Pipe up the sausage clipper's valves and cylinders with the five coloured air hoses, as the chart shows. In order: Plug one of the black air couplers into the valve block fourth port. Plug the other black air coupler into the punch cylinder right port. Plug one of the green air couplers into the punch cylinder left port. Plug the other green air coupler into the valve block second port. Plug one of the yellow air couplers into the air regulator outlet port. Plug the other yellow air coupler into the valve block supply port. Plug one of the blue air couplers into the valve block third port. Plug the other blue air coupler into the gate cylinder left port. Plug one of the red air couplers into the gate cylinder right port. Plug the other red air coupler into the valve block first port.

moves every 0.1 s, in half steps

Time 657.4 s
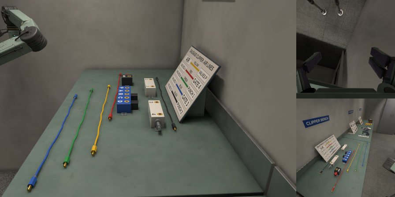C523 R306583611500600500459500591120e363549547

hold
B502498498
B509493493
B517486487
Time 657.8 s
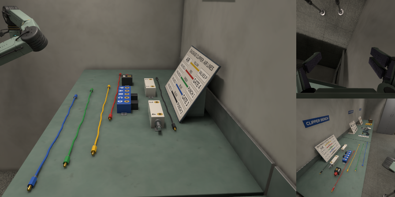C523 R309583610500600500460500592120e365549546

B526479480
B533473474
B540467469
B545462465
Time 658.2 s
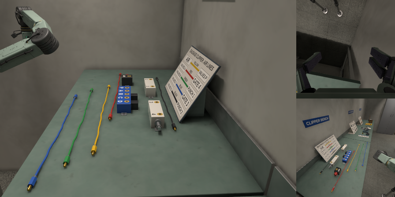C523 R336583598500600500467500594120e384549531

B547460462
B550458459
B550457460
B551457460
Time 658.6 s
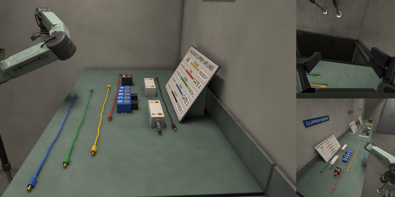C523 R372583576500600500479500598120e411549505

B547460462
B543464465
B538468470
B533473474
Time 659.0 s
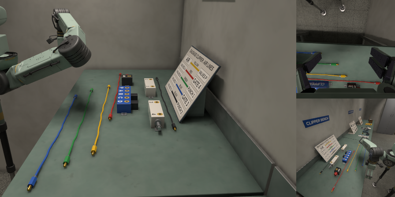C523 R400583555500600500489500599120e433549479

B526478479
B517486486
B509493493
hold
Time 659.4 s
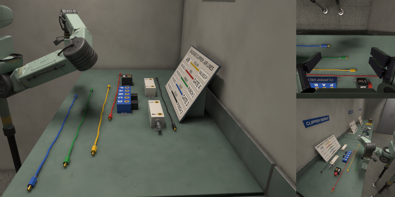C523 R410583546500600500492500600120e442549466

hold
hold
hold
hold
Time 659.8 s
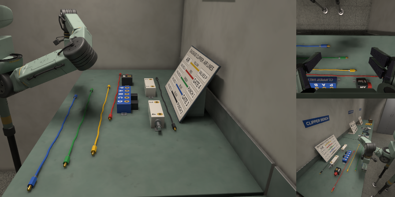C523 R409583547500600500492500600120e442549467

R525502483500510509460
R554504465502520519460e496536437
R583508447505530524460e479528406
R598510440505532524460e464512397
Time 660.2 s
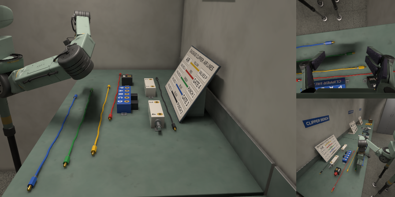C523 R422584539487599503509498600101e440554455

R607510435505534520460e459508405
R608512435506536517460e467518427
R608512435504536513460e470514441
R611512431504538509462e464496448
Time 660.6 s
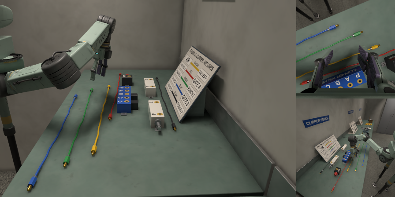C523 R446587525476596512534497594064e433557438

R612508428503538505500e469496459
R608506428501538502500e480502472
R605506427498538501500e487504482
R607504422496540497500e489498487
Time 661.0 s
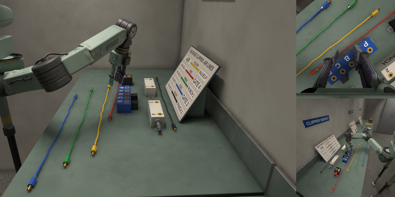C523 R469588509477595520560498580040e428557431

R604500421494540496500
R601498420491540495500
R601498416488542493500
R599496415485542492500
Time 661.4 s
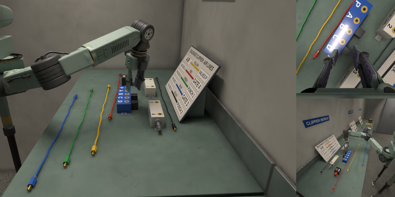C523 R491588491486597519581500559040e428556431

R600492412480542492500
R598492413478542491500
R595494412475544490500
R594494408472544489500
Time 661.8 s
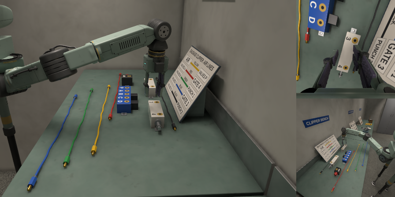C523 R511587472495600507595502530040e431552438

R582496416471542490500
R570504429472538492500
R549520454481524493500
R528532475488510494500
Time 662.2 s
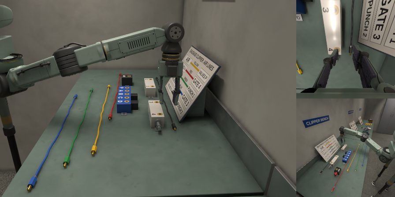C523 R524590458499600493600501508040e438552450

R514524491
hold
R502500504
R501500502500500500500
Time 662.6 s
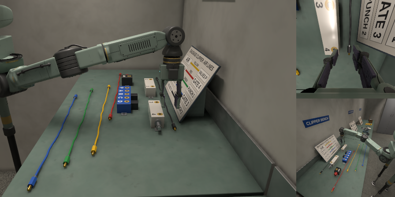C523 R525592458501600491600500508040e438553450

hold
hold
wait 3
R499500503
hold
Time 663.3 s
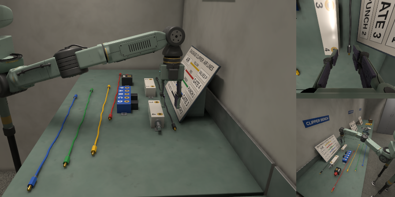C523 R525592458500600491600500508040e438553450

hold
hold
R512512488500500500490
R525528477
R524550480
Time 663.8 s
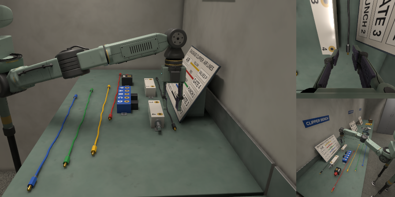C523 R527595456500600491600500508034e440555453

R514560489
R505560493
R501552497
R500538500
